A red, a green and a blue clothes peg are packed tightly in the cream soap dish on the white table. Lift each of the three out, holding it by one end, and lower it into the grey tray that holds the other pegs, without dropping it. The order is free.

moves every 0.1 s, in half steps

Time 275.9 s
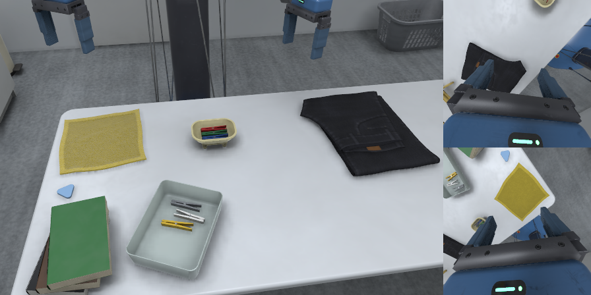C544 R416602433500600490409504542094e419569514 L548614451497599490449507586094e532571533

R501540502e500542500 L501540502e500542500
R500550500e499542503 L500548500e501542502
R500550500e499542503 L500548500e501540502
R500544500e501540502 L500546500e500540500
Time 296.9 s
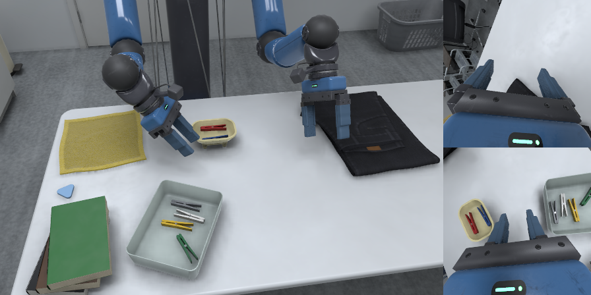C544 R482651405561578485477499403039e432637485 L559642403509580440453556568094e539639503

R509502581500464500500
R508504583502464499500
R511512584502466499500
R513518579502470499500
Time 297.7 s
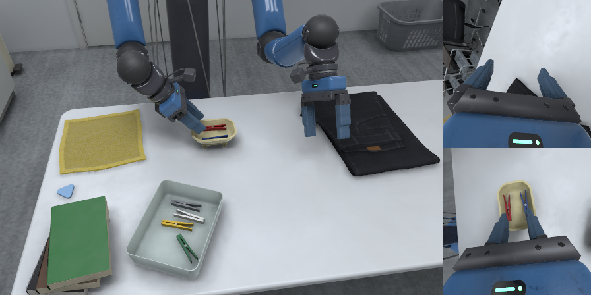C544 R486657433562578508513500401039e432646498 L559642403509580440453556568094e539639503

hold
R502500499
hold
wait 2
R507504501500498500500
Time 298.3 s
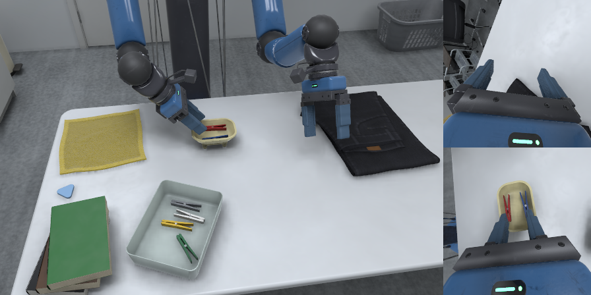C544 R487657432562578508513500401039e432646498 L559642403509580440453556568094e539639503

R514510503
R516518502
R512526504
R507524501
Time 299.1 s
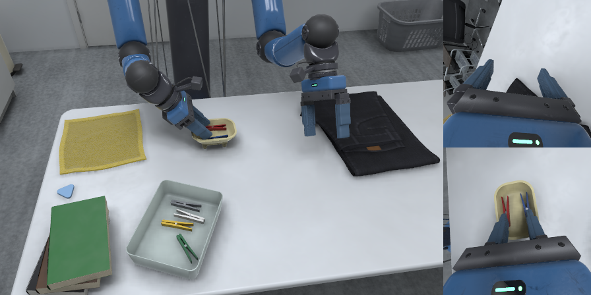C544 R490663433562578508514499401039e433646499 L559641403509580440453556568094e539639503

R500510500501500502476
hold
hold
hold
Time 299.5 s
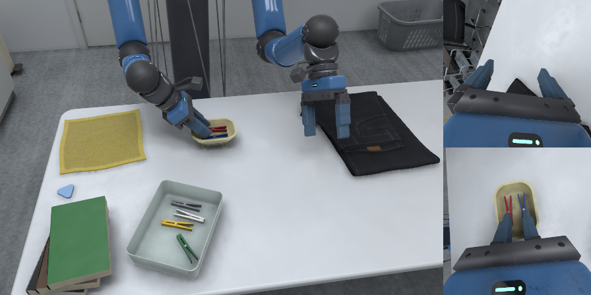C544 R490663433562578508514499401025e433646499 L559642403509580440453556568094e539639503

R499510503
hold
R499508503
R501500502
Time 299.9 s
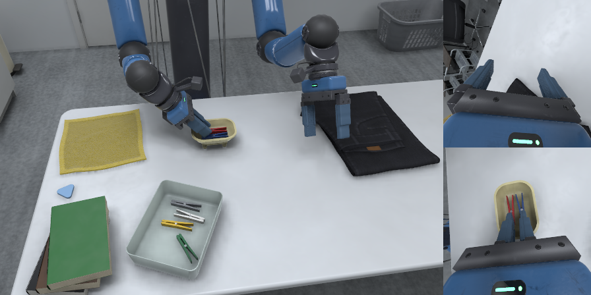C544 R490663433562578508514499401015e433646499 L559642403509580440453556568094e539639503

R500492500
R502490488500498500500
R502494480
R502498484500498500500
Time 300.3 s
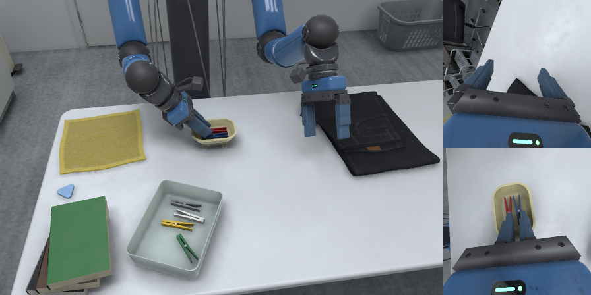C544 R490662431562578509515500401015e433645497 L559642403509580440453556568094e539639503

R500502496
hold
hold
R500500500
hold
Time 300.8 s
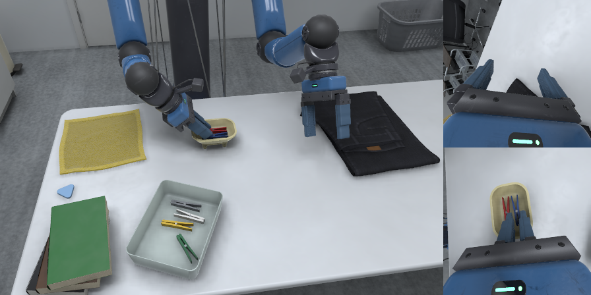C544 R490662430561578509515500401015e434644496 L559642403509580440453556568094e539639503

hold
hold
R498508501
R498514501
R500510500
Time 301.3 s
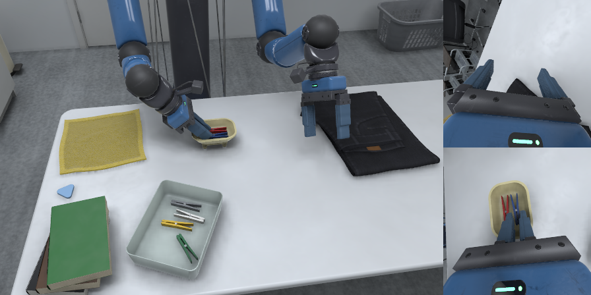C544 R490664430561578509515500401015e433645497 L559642403509580440453556568094e539639503

R500504500
R500502500
R500500500500500500485
hold
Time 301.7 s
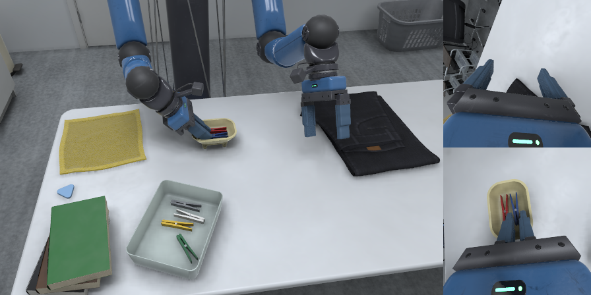C544 R490664430561578509515500401015e433645497 L559642403509580440453556568094e539639503

hold
hold
hold
hold
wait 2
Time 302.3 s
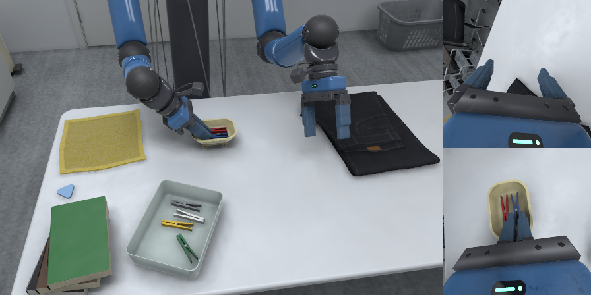C544 R490664430561578509515500401010e433645497 L559642403509580440453556568094e539639503

R498484501
R498464501
R498440490500504500500
R495428476500510500500
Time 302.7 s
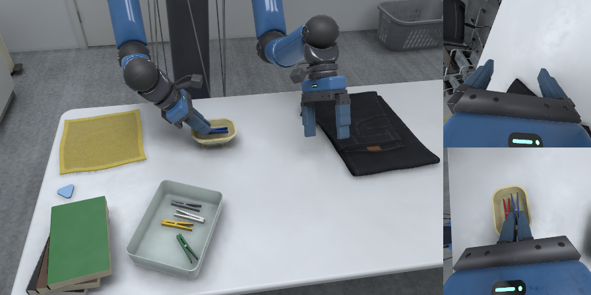C544 R490657429562578508514500401010e434643494 L559642403509580440453556568094e539639503

R487446451500522500500
R481472428499530498500
R477490418499534498500
R477496418500536500500
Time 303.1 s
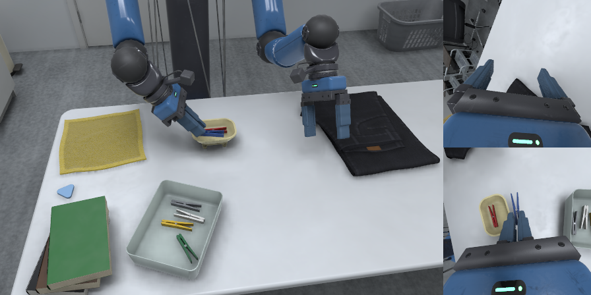C544 R486649415563578496493500400010e433638487 L559642403509580440453556568094e539639503

R477498418500536500500
R479500418497536499500
R477500418497536499500
R475500417498536501500
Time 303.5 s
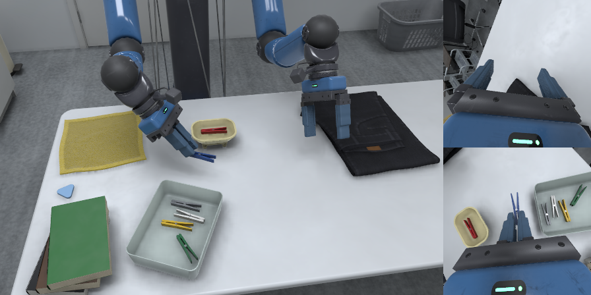C544 R482649396560578479467500406010e432633481 L559642403509580440453556568094e539639503

R477500417498536501500
R477500418500536500500
R477498418499538498500
R477498418497536499500
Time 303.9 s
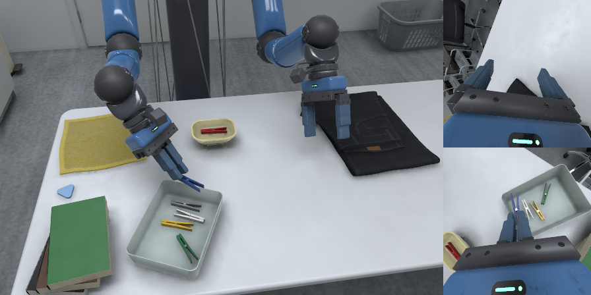C544 R477649378552577464442501418010e432626474 L559642403509580440453556568094e539639503

R476500419498536501500
R475502417498536501500
R475508417498534501500
R476516421498530501500
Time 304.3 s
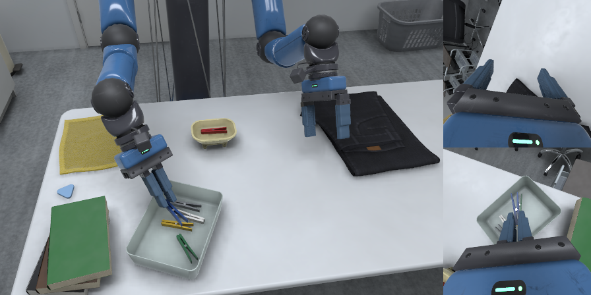C544 R471649359541577451423500436010e434615466 L559642403509580440453556568094e539639503

R483520442498520501500
R490522465500510500500
R495518483500504500500
R498508496
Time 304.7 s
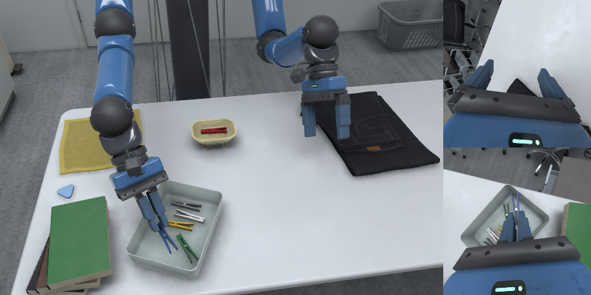C544 R469654350536577447417500444010e434603460 L559642403509580440453556568094e539639503

R501504502
R501502502
hold
hold
hold
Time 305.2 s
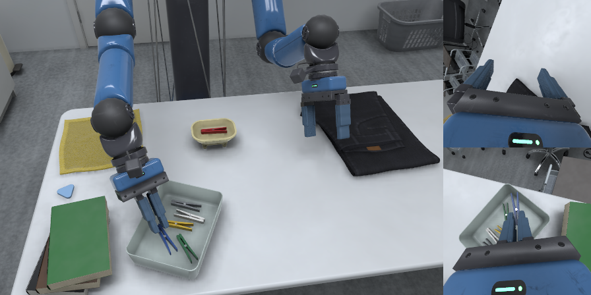C544 R469654350535577447417500444010e434603460 L559642403509580440453556568094e539639503

R500504500
R500514500e501516502 L500496500e501508493
R500522500e499532503 Le502516488
R500530500e499536503 Le503520486
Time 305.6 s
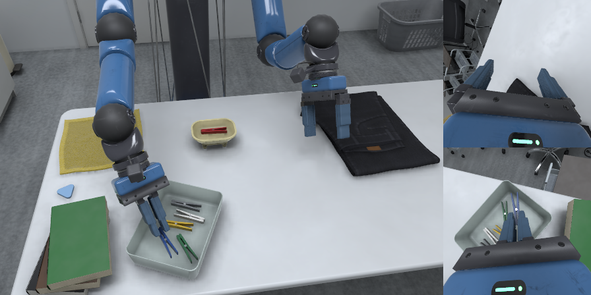C544 R469658350535577447417500444010e434606460 L559641403509580440453556568094e540641501

R500530500e500534500 Le503520486
R500530500e500532500 L499500503e503518486
R500524500e500528500 Le502516488
R500516500e502518504 L500500500
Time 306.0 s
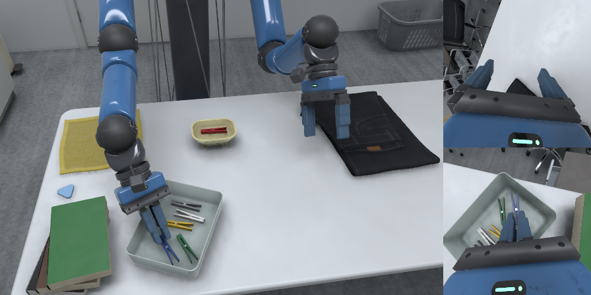C544 R469665350535577447417500444010e434613460 L559642403509580440453556568094e540646498

R498508501
hold
hold
R501500502
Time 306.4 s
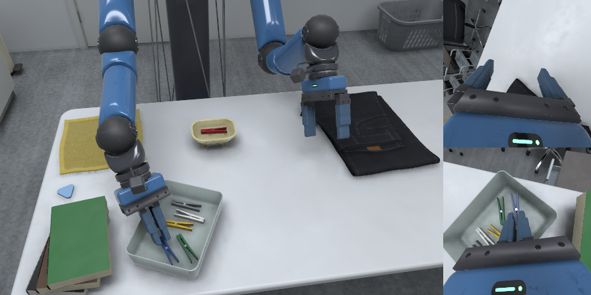C544 R469665350535577447417500444010e434614460 L559642403509580440453556568094e540646498

hold
hold
R500506500
R500514500
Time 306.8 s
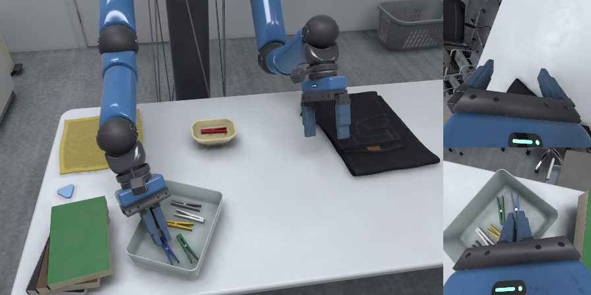C544 R469667350535577447417500444010e434614460 L559642403509580440453556568094e540646498

R500518500
R500518500
R500512500
hold
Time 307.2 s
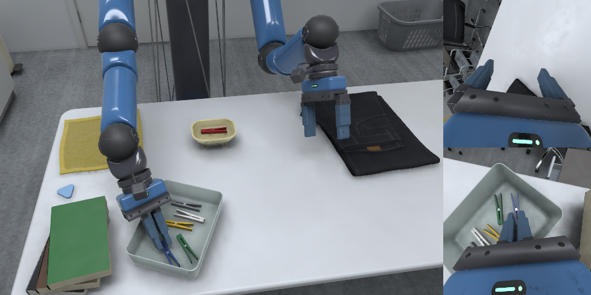C544 R469670350535577447417500444010e435612459 L559642403509580440453556568094e540646498

hold
R500500500500502500510
R500500500500502500506
hold
hold
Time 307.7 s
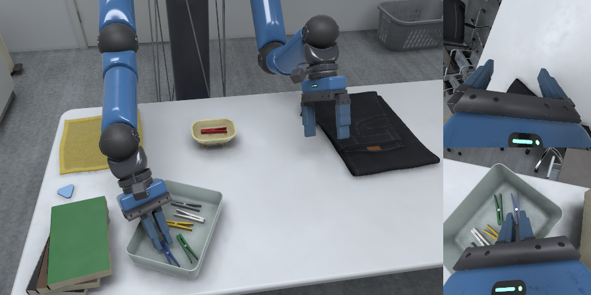C544 R469670350535577447416500445020e435612459 L559642403509580440453556568094e540646498

hold
hold
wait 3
L501500502
R500492500e500496500 Le500498504
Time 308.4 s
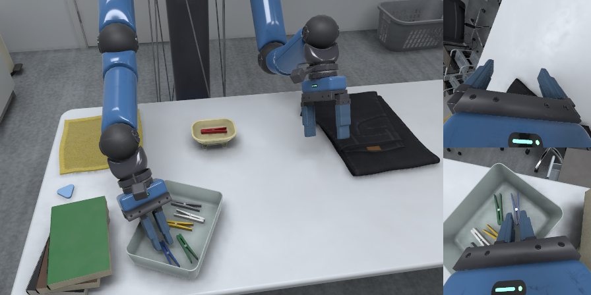C544 R469670350535577447416500445016e435612459 L559642403509580440453556568094e540646498

R500482500e500486500 Le497492510
R501474502e500476500 L500500500e496484512
R499470503e500470500 Le496480517
R499468503e500466500 Le496480517
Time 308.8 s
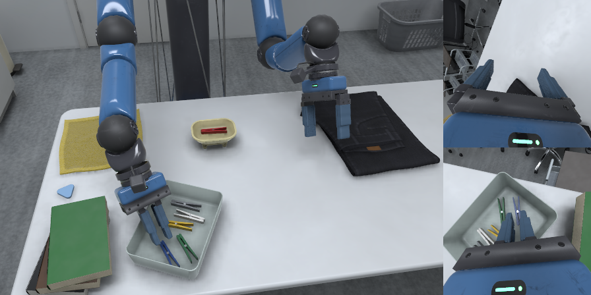C544 R469664350535577447416500445016e435608460 L559642403509580440453556568094e540643500

R500470500e500468500 Le495482515
R500474500e500474500 Le498484512
R500482500e500484500 L498498501
R500492500e500492500
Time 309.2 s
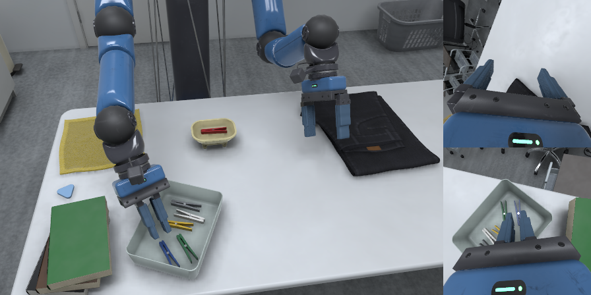C544 R469659350535577447416500445016e435602459 L559642403509580441453556568094e539639503

Re500498500 L500498500
hold
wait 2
R500482504500498500500
R503466512500494500500
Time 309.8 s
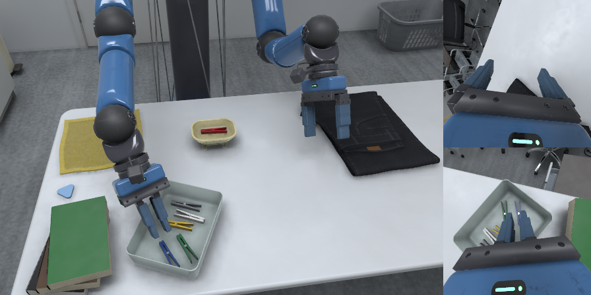C544 R469657350535577447417500445016e435603460 L559642403509580441453556568094e539639503

R508464536500486500500
R512470560500478500500
R515482578500470500500
R517492588500464500500
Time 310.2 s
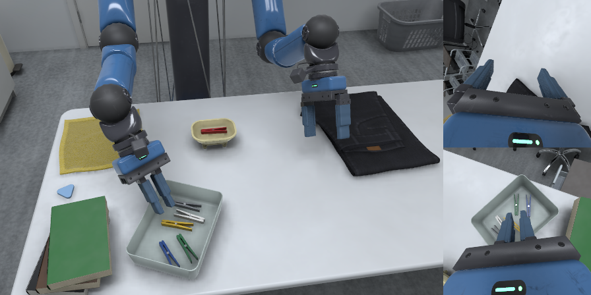C544 R471651362543577453426499432016e433618468 L559642403509580440453556568094e539639503

R518500592501464502500
R518502592503464501500
R520500591502462499500
R518500592502462499500
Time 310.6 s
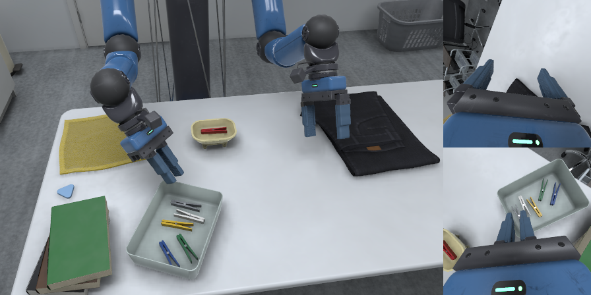C544 R475651382554577466448499415016e431630477 L559642403509580441453556568094e539639503

R519500594503462501500
R519500594501462502500
R519500594500462500500
R519500594502462499500
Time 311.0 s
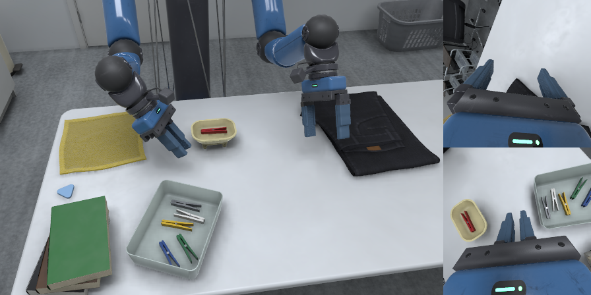C544 R478651403560578482473498404016e430637486 L559642403509580440453556568094e539639503

R516502593502462499500
R517502595502462499500
R519508594503466501500
R522516590501468502500
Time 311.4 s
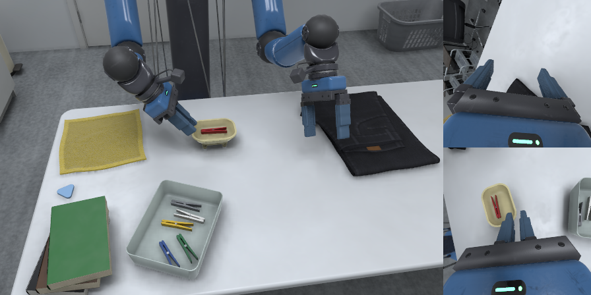C544 R482652424562578499500499400016e431643493 L559642403509580441453556568094e539639503

R520524574500476500500
R515528548502486499500
R512522523
R507512508
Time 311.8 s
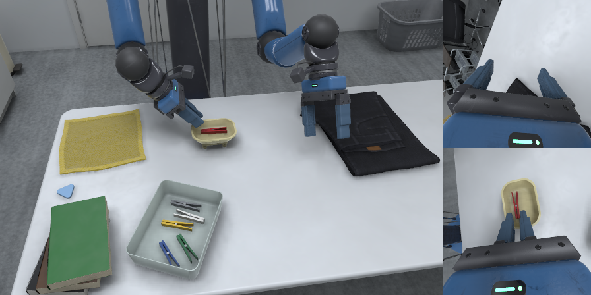C544 R485656435562579507512499401016e431647500 L559642403509580440453556568094e539639503

hold
R503500501
hold
R500500500
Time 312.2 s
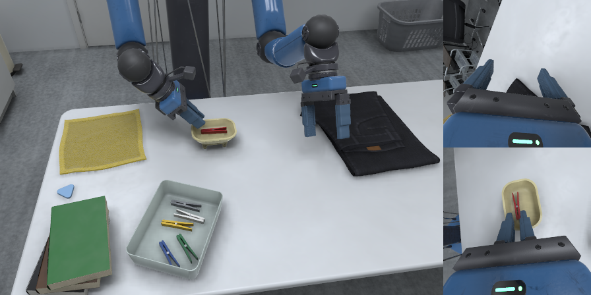C544 R486658436562578507512500401016e431647501 L559642403509580440453556568094e539639503

hold
hold
R509504501
R518510501
R518516501
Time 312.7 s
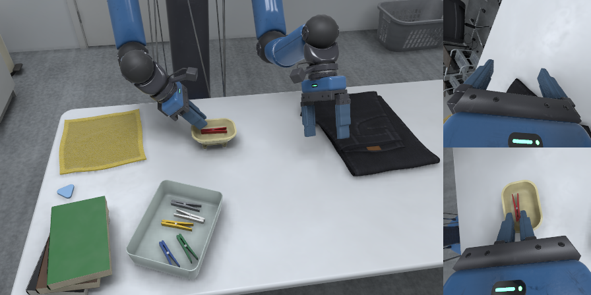C544 R488659436562578507512500401016e432647501 L559642403509580440453556568094e539639503

R512518502
R505514502
R503508501
hold
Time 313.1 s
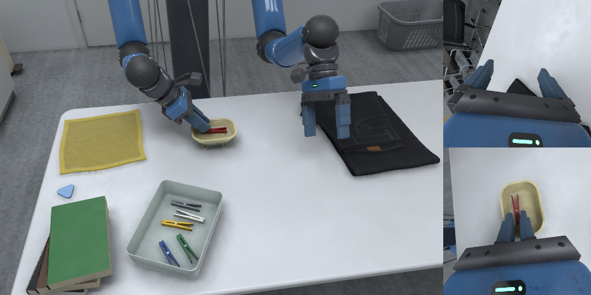C544 R489662436562578507512500401016e432648502 L559642403509580440453556568094e539639503

R500502500
hold
hold
hold
R499506503
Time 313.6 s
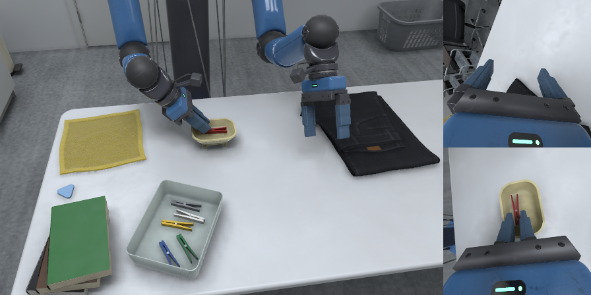C544 R489662436562578507512500401016e432648502 L559642403509580440453556568094e539639503

R499512503
R500510500
hold
R500500500
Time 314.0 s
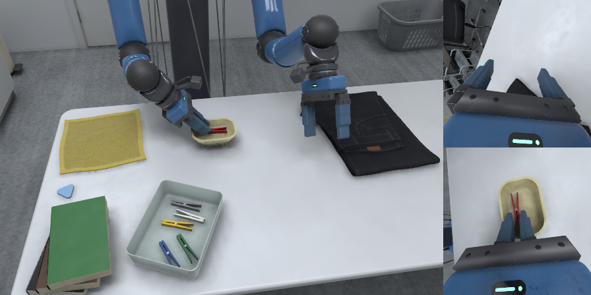C544 R489664436562578507512500401016e432648503 L559642403509580440453556568094e539639503

R500500500500500500484
hold
hold
hold
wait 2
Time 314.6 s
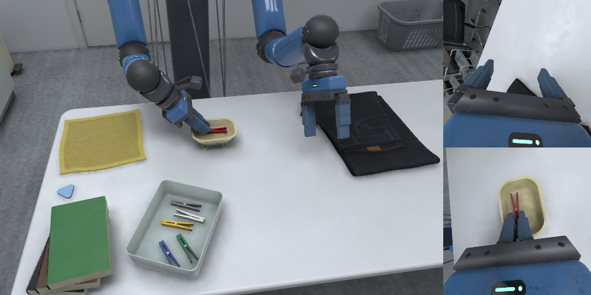C544 R489664436562578507512500401010e432648503 L559642403509580440453556568094e539639503

hold
hold
R501482502
R500462500
R498442490500504500500
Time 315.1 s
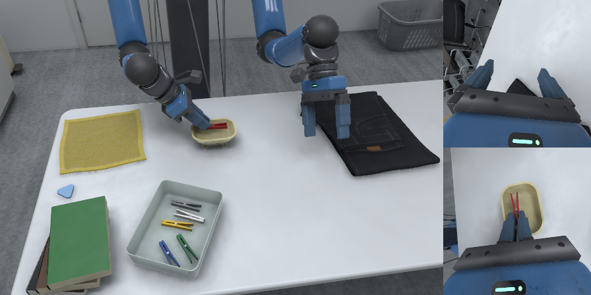C544 R489659436562578507512500401010e432647501 L559642403509580440453556568094e539639503

R495430478500510500500
R487446453500520500500
R482472430500530500500
R479488418499534498500
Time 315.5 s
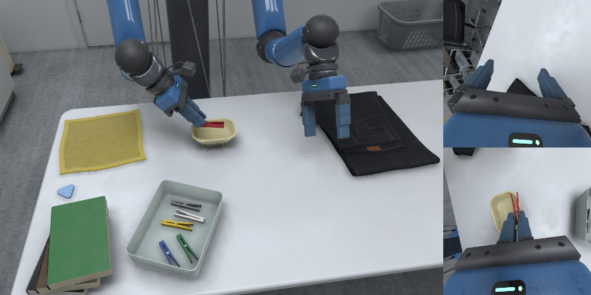C544 R486649423562578496494500400010e433643494 L559642403509580440453556568094e539639503

R479496418499534498500
R479500418500534500500
R479500418498536501500
R479498418497536499500
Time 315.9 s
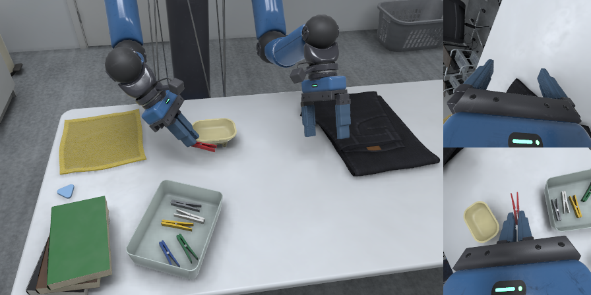C544 R482649405559578480468500405010e432639488 L559642403509580440453556568094e539639503

R479498418499536498500
R479500418500536500500
R479500418498536501500
R477500418498534501500
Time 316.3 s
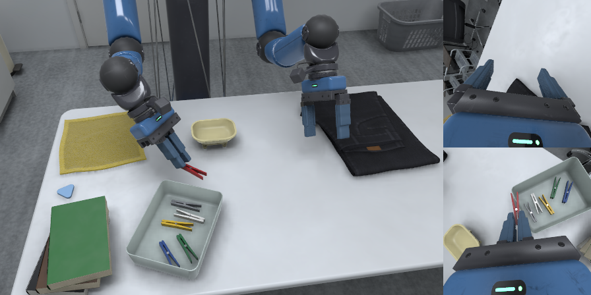C544 R478649389553578467447500415010e432633481 L559642403509580440453556568094e539639503

R477500418498534501500
R477500418497536499500
R479502418497536499500
R479508418498534501500
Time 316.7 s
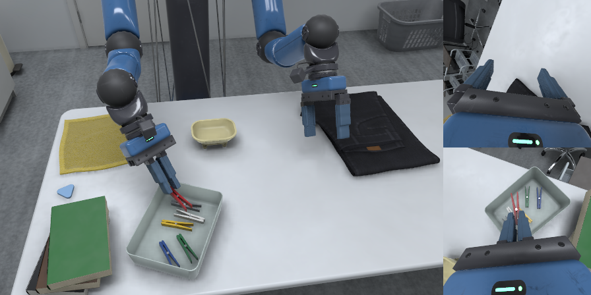C544 R473649368542577452424500435010e433625473 L559642403509580440453556568094e539639503

R480514424498528501500
R485520443498518501500
R490522465500510500500
R496518484
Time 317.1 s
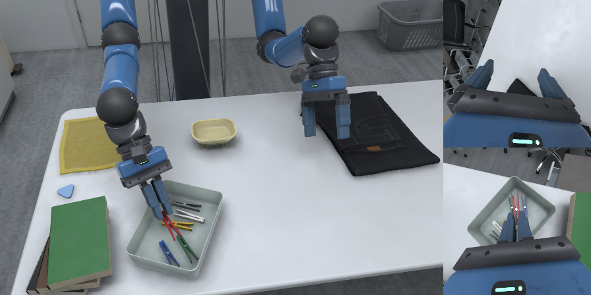C544 R470653357536577447417500445010e434615466 L559642403509580440453556568094e539639503

R498510496
hold
hold
hold
R501510502
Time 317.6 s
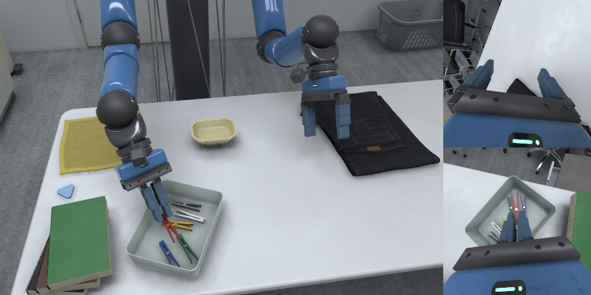C544 R470654357535577447417500445010e434615466 L559642403509580440453556568094e539639503

R501522502
R500534500
R500542500498500501500
R500546500
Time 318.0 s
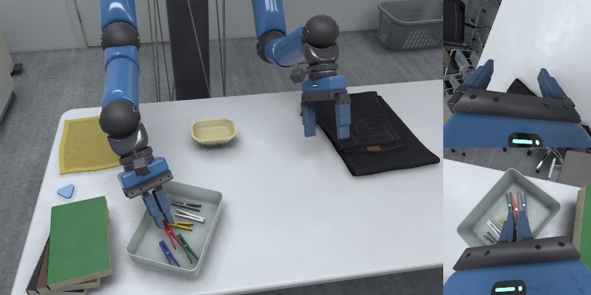C544 R470662357535577447417500444010e434615466 L559642403509580440453556568094e539639503

R500544500
R500532500
R500522500
R500510500
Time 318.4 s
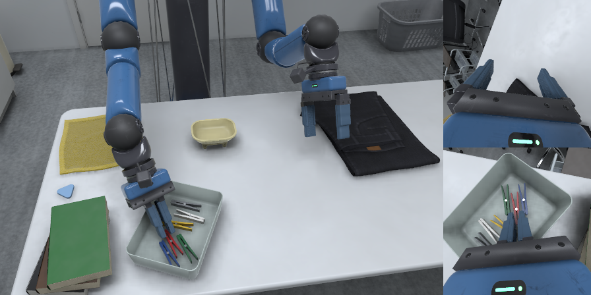C544 R470670356535577447417500444010e435614466 L559642403509580440453556568094e539639503

hold
hold
R501500502501500502510
R501500502501500502506
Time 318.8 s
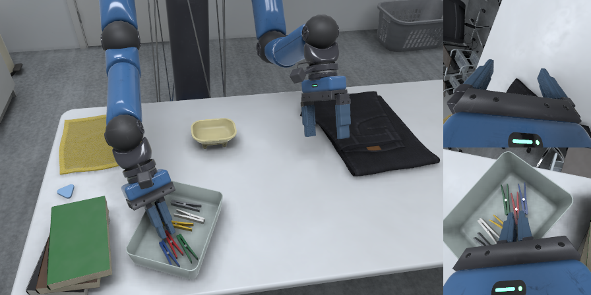C544 R470670357535577447417499444011e435614466 L559642403509580440453556568094e539639503

R500500500
hold
R500488500
R500472500
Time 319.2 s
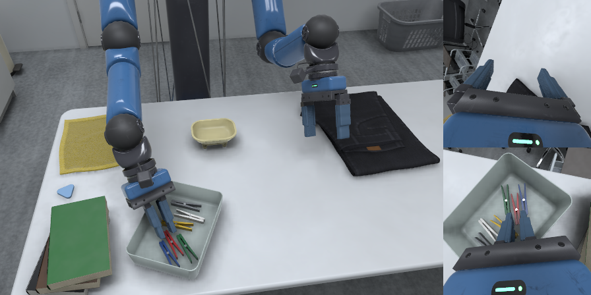C544 R470668357535577447417499444016e435614466 L559642403509580441453556568094e539639503

R501448502
R499424503
R491410515500500500540
R479410533500500500540
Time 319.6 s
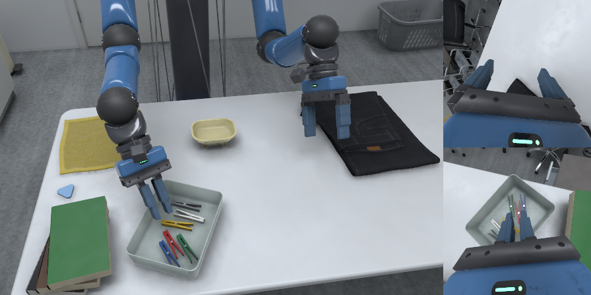C544 R469651359535577447417499445016e434617467 L559642403509580441453556568094e539639503

R470420547500500500540
R464434554502500499540
R469450550502500499540
R478466535500500500540
